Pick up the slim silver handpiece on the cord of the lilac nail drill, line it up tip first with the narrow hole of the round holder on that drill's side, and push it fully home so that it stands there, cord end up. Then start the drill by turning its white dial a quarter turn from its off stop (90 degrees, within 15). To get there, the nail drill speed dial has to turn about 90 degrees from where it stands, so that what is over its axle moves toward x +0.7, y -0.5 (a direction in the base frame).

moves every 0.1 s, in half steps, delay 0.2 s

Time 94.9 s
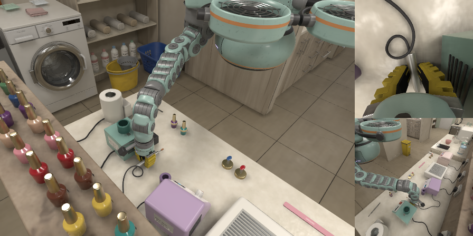C541 R472678398500600500429500571016e484616436

R507436485479502520495e520478533
R511442481478502524500e530480532
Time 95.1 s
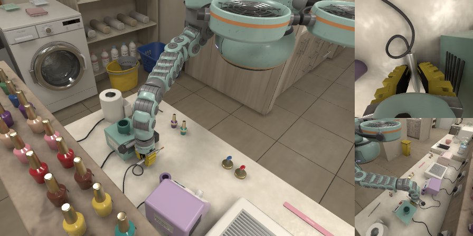C541 R472674397498600498429500571016e485614437

R511458485480500522500e536500523
R511466483483500515500e545518511
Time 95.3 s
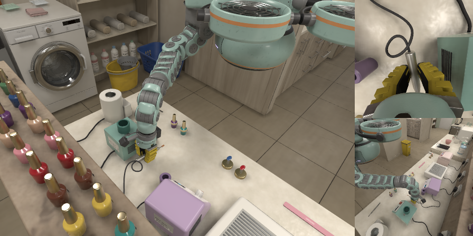C541 R473667395491599491430500571016e487612440

R509468481483500513504e558530502
R507474489485502515500e576536496
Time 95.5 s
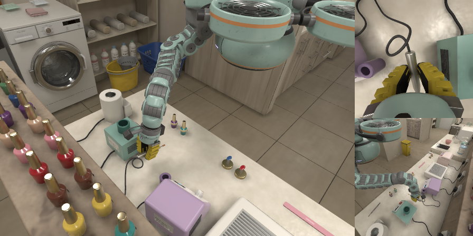C541 R474662393482597484430499571016e491611442

R510476495483502519500e592536499
R514472493480502526500e598530501
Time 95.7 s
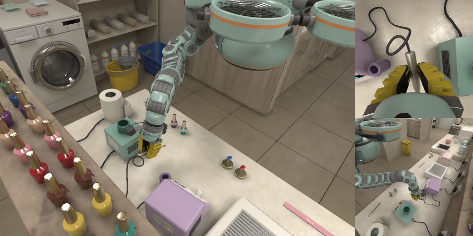C541 R475658391478595477430501571015e496614443

R517468489476500528500e595524505
R519466489476498528500e589524509
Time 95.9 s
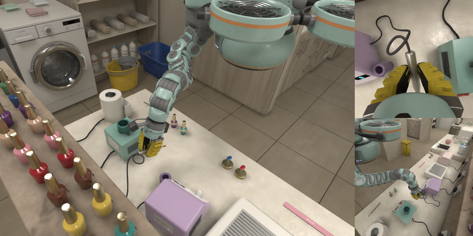C541 R476655391472592471430502572015e505617443

R521468488476498530500e581522514
R523472488474498530500e575528516
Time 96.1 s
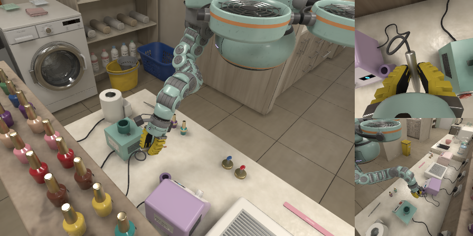C541 R478652389464586464431501572016e515620443

R525474488474496528500e568534519
R525474490474496528500
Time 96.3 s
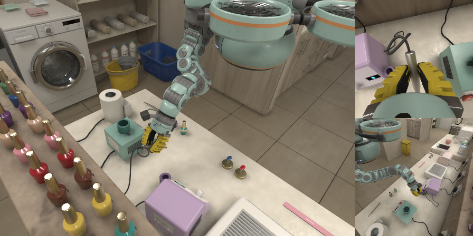C541 R480648389456579456430501571016e523622444

R525474488472496530500
R527478488472494528500
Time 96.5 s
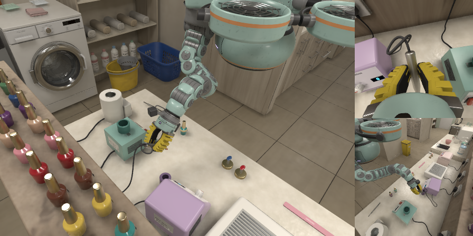C541 R482646388450570449429501570016e530625446

R527482492472492526500
R526482494472492526500e524552530
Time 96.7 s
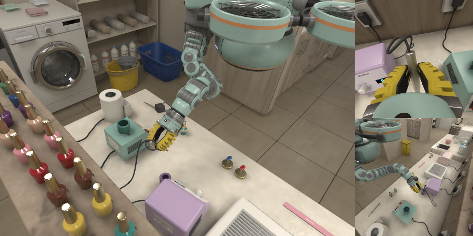C541 R485643386444559442428500569016e535628449

R526486494472492526500
R523486492470492526500
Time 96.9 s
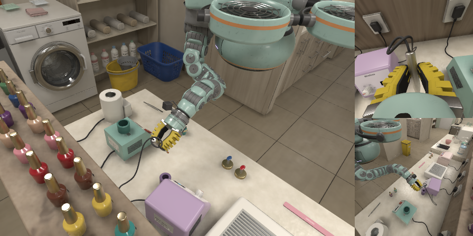C541 R488641386441547435426500567016e540631452

R524494494472492522500
R524496496472492522500
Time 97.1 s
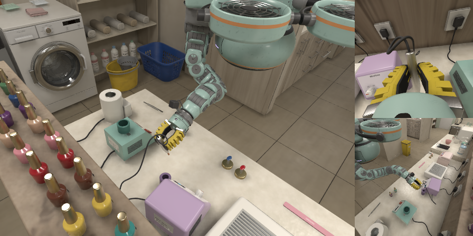C541 R490640385439535429424500565016e541638456

R520496497475492520500
R514498495479492516500
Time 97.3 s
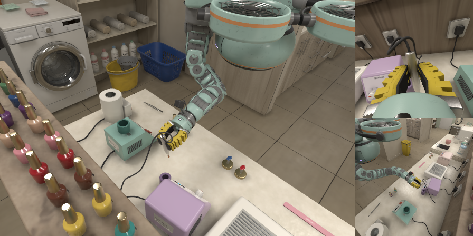C541 R493639384438522424422500563016e542642459

R508502495485494511500
R506504496490494507500
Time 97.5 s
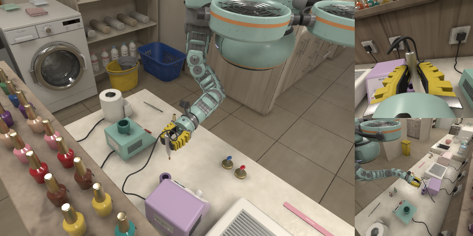C541 R495639384439511421421500561016e542647462

R502504496494496504500
hold
